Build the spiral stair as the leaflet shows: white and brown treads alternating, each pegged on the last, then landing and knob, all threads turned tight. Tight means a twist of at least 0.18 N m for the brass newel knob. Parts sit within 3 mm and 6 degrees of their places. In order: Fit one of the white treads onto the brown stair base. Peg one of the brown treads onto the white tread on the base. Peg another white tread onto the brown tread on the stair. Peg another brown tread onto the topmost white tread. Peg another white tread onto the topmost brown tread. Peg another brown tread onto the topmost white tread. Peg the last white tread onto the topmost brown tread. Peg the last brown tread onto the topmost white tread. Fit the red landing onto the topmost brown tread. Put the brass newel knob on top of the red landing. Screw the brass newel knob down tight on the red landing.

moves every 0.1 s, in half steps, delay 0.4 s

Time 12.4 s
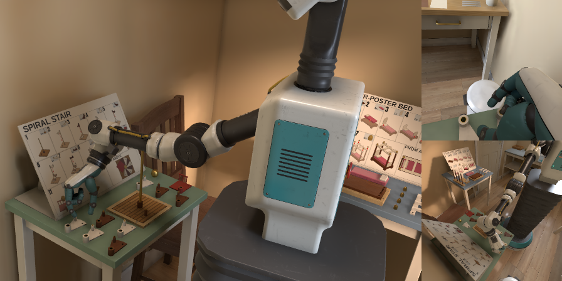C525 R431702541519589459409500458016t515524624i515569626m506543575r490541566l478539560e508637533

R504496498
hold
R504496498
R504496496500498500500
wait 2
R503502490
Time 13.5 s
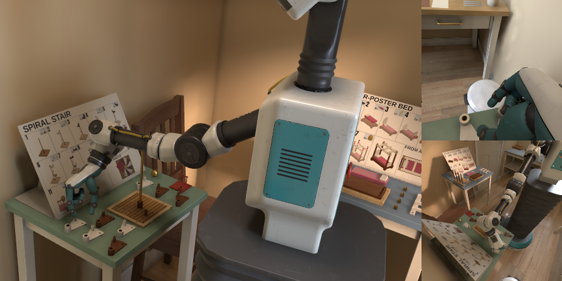C525 R432702541519589459409500458016t515524624i515569626m506543575r490541566l478539560e508637533

R513538475
R505532487
R503524492
R500512496
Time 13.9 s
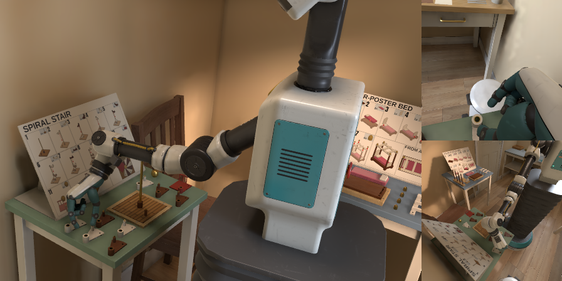C525 R434708534519590460409500458016t515524624i515569626m506543575r490541566l478539560e512644529

hold
hold
R502496498t500501500i500498500
Rt500505500i500494500
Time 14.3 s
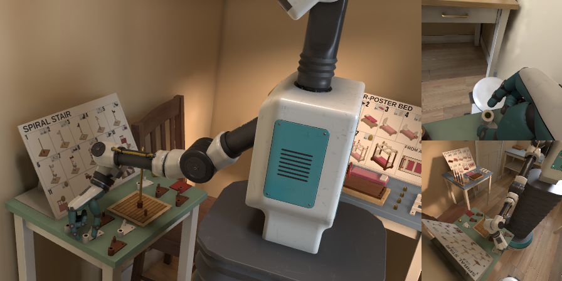C525 R435715532519590460409500458016t515524624i515569626m506543575r490541566l478539560e512644527

Ri500494500
Rt500505500i500493500
Rt500504500i500493500
Rt500504500i501493500
Rt500500499i501497499
